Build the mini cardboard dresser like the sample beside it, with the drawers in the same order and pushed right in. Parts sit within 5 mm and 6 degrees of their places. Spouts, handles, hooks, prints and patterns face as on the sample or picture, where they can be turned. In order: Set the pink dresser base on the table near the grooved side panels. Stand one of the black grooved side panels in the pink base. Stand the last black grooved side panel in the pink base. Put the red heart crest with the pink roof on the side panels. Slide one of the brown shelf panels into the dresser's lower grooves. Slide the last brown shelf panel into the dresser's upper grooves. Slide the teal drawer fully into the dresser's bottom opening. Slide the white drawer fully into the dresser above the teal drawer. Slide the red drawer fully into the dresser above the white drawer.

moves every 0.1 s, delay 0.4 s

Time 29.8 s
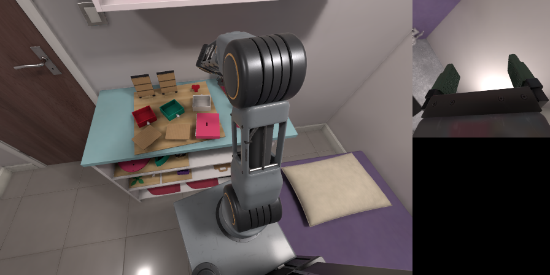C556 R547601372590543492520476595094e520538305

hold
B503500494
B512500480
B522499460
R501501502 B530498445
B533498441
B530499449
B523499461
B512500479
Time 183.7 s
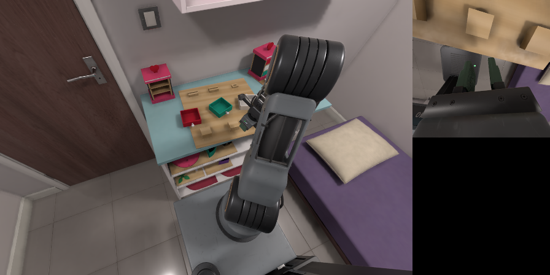C556 R545659370483597520575500566028e539542313

B556500500
B553500500
B543500500
B529500500
B513500500
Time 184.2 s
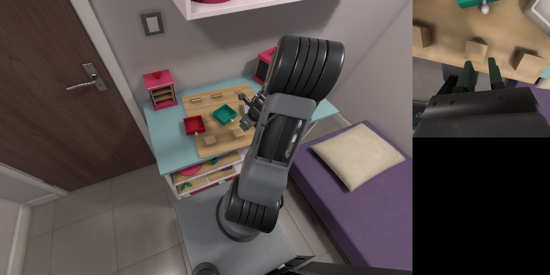C556 R545659370483597520576500566028e538542315

hold
hold
hold
hold
hold
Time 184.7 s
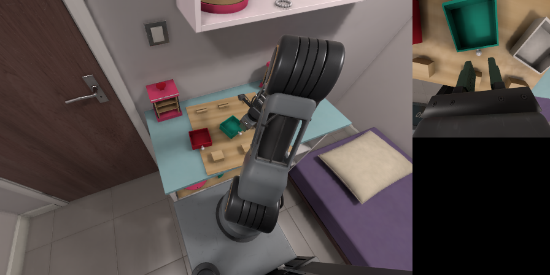C556 R545659370483597519575500566028e540542312

R501507498
R501514497
R502518497
R502516497
R501510497
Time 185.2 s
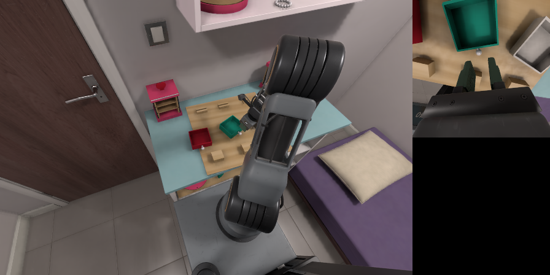C556 R545659370483597520575500566028e540543313

R500504499
hold
hold
R499501499499500500500
R498504498
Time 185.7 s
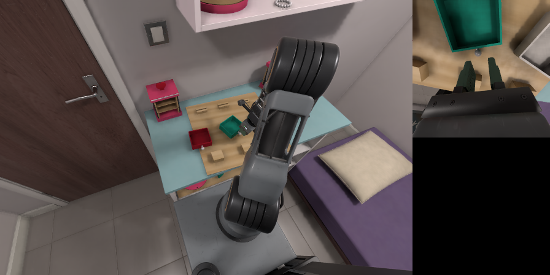C556 R545666368483597520575500566028e541545317

R497511499499501501500
R496517501
R495521503
R495522504
R497517503
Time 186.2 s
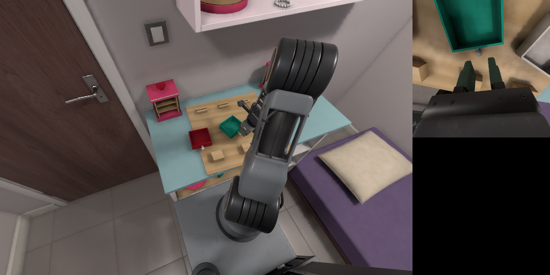C556 R545668368483597519576501565028e542547318

R499510502500500500483
hold
hold
R500500500
hold
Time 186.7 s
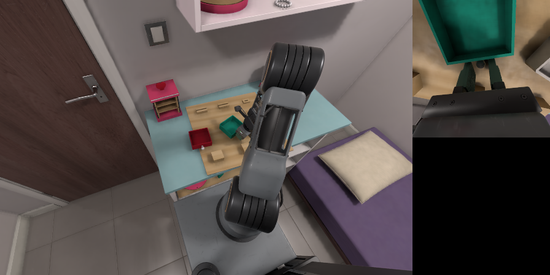C556 R543678369482597518576502565028e542553325

hold
R500499500
R499492500500500500496
R498484500501500500505
R493481501502502500500
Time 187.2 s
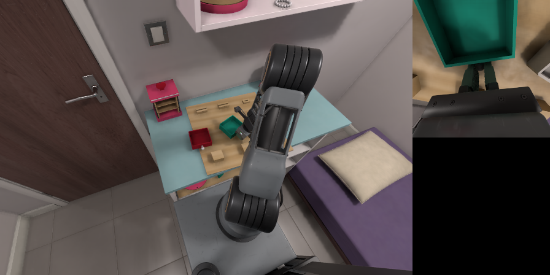C556 R543678369482597518576502565014e542553326

R486484503504503500500
R480488505506503500500
R476490505508504499500
R475491505507504498500
R475491504506503497500
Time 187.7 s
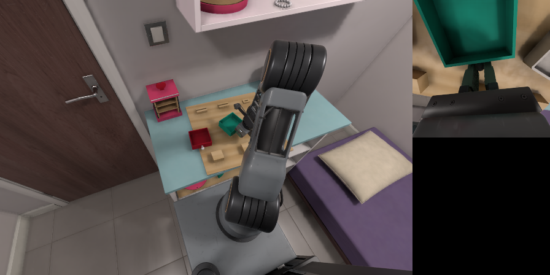C556 R540671370483596522578499563014e539548321

R475491505505503497500
R473491504505503497500
R465489505504504496500
R458486507504505494500
R458486507503505495500
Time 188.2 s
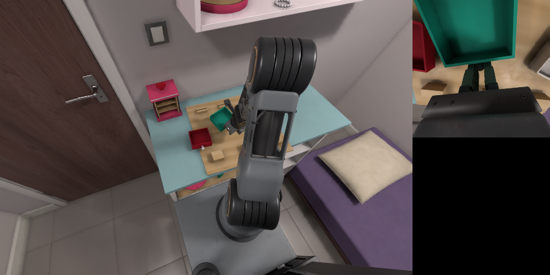C556 R526666373490593535581488557014e531544317

R467489504501504497500
R474491503499504499500
R475491503498504500500
R474492503497505502500
R474492503496506503500
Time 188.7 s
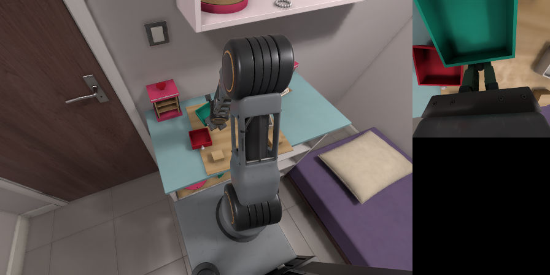C556 R507660375500592540584478550014e519542312

R474493502495506504500
R473493501494505506500
R474493501493505508500
R476493501493505509500
R481494501494504508500
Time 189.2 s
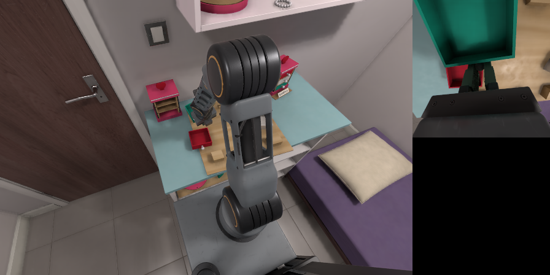C556 R495656376501594534589483543014e514542311

R488496501496502505500
R494498500498501503500
R498500500
hold
hold
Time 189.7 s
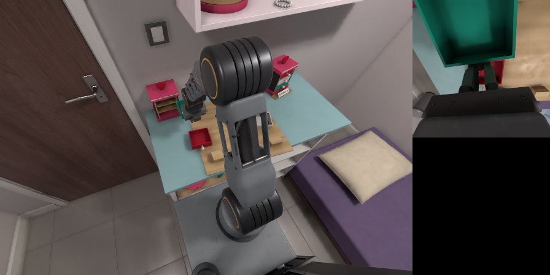C556 R484653377491597524593499538014e512543311

R500500500
R497502499
R493506498501500500500
R485515496502500501500
R477523493503500501500
R471529491504500501500
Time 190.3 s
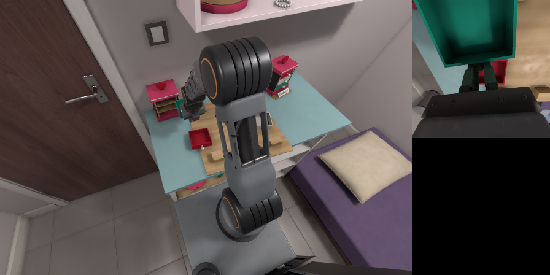C556 R483653377490597524593500537014e511543312

R469530490504500502500
R472526491503500502500
R477521493502500502500
R483516496502500501500
R488512499
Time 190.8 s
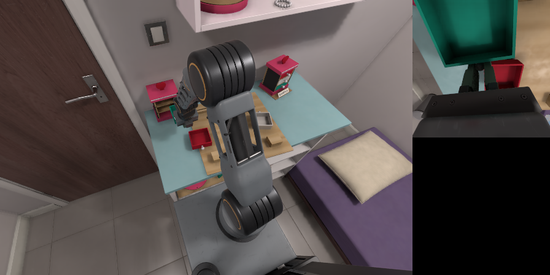C556 R473664374489595528593500537014e503549316

R492508503501501501500
R495506507
R496505509
R496506510
R496506510
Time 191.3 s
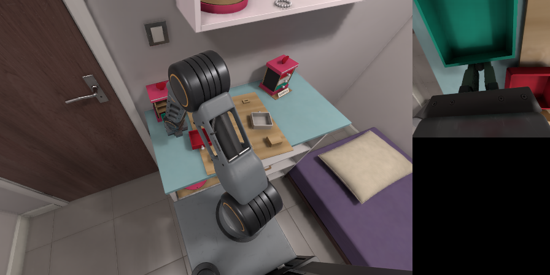C556 R463673371487594531593500537014e496555319

R497505510
R497502510
R497500508
hold
hold
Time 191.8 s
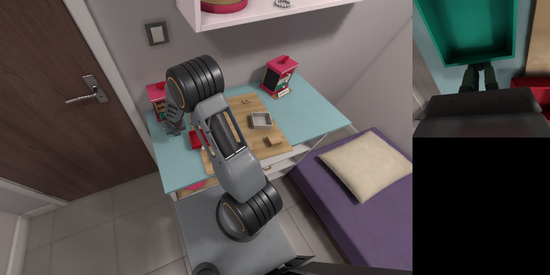C556 R460676377487594532593501537014e494559322

hold
R500499503500500499500
R499498506499500499500
R497496510497500499500
R495495514495501499514
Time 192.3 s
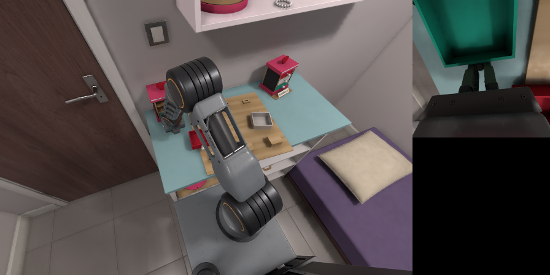C556 R459677379487594532593501537014e494560323

R494494516495501498500
R493495517
R493497518504500501500
R494500519509500504500
R495500517512500505500
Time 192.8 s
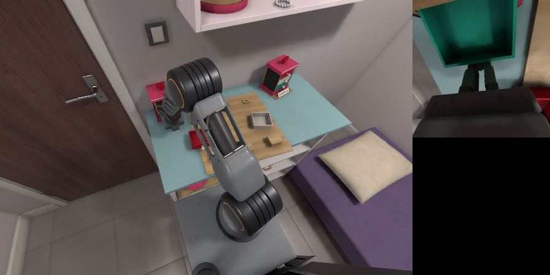C556 R458675383489596527593501536014e493562325

R496500514511500504500
R496500510509500503500
R497500508507500502500
R498500506505500502500
R498500505504500502500
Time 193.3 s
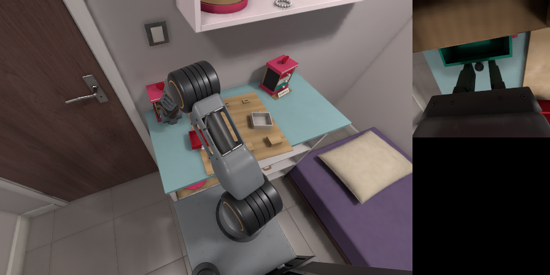C556 R455674392485591538593500536028e493565327

R498500504504501502500
R498500504504501501500
R499500504504500501500
R499500504503500501500
R499500503503500502500
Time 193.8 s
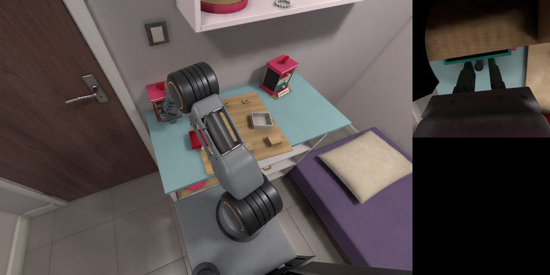C556 R453674396481586547593500536028e492566328

R498500503503500502500
R498500502502500501500
R499499502
R499499502501500501500
hold
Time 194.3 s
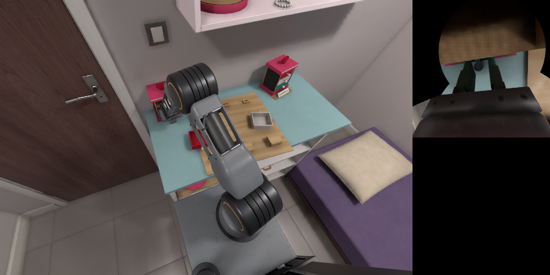C556 R452674398480583552593500536028e492566328

hold
hold
R501498497
R504497493500501500500
R511494484500506501500
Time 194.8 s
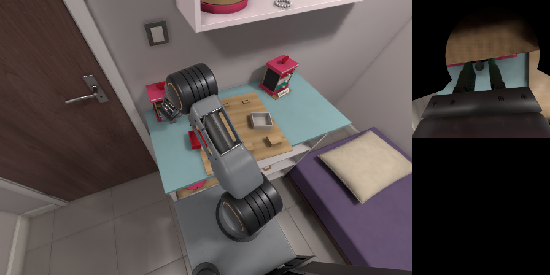C556 R452674398479582553593501536028e492567328

R519492479501514503500
R526492485502523506500
R529496495502530508500
R532498503502534507500
R533498506502535506500
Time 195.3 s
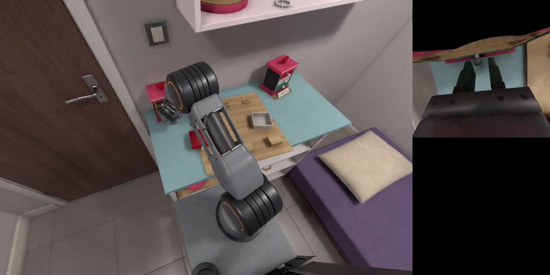C556 R455673393481582554595502530028e493562325

R534497507503536506500
R535497508503536506500
R537497508503535505500
R538498507502535505500
R539498507502535505500
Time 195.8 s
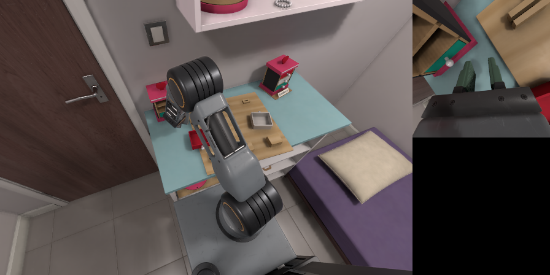C556 R471670393505578562596513475028e494560324

R539497507502535506500
R540497507503535506500
R541497507502535506500
R541498506501535506500
R542498506502535506500
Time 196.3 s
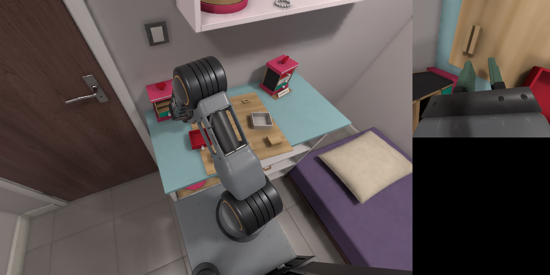C556 R491669397536578552559524423028e498562328

R542498506502535507500
R542498506501535507500
R543498505501534508500
R543499505501534509500
R544500506502534509500
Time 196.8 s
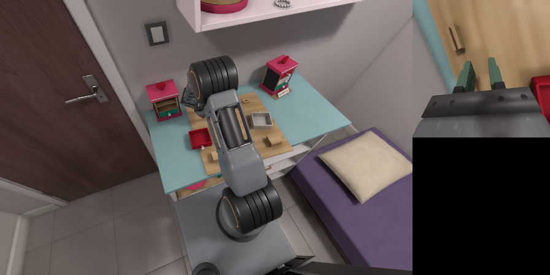C556 R515668401553582522491531405028e507565335

R545500507502534510500
R545500506502534511500
R546499507502533511500
R548500508503532512500
R549501509504532513500
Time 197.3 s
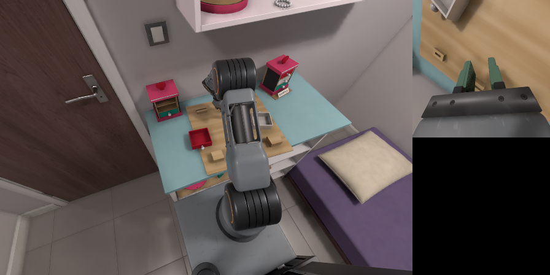C556 R537667404543590492432526431028e522570341

R548501509504530513500
R544500509504526512500
R532500507504518508500
R519500504503510504500
R507500502501504501500
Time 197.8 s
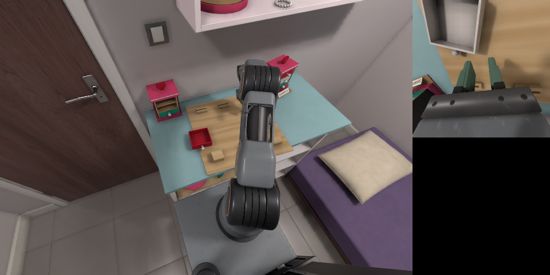C556 R560667408515597480403510478028e542579345

hold
R500500500500500500500
hold
hold
R499502500500499500500
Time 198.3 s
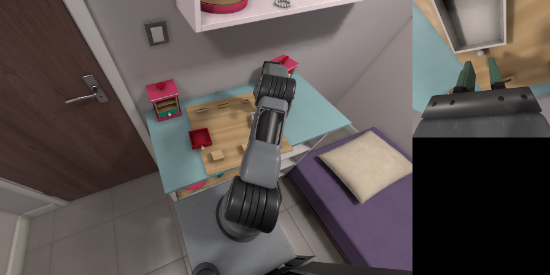C556 R572667411500598483400500502028e550585345

R499504500
R499510498500498500500
R500516497
R500522496
R500523497
R500518497
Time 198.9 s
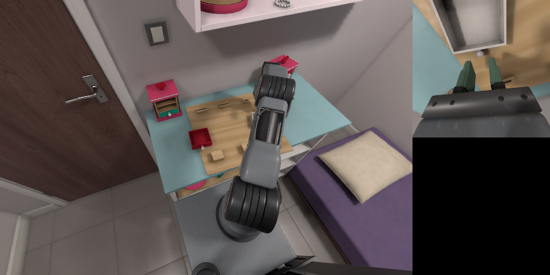C556 R572669411500599483400500500028e550585345

R500510498500500501483
R500504499
R500501500500500500500
hold
hold
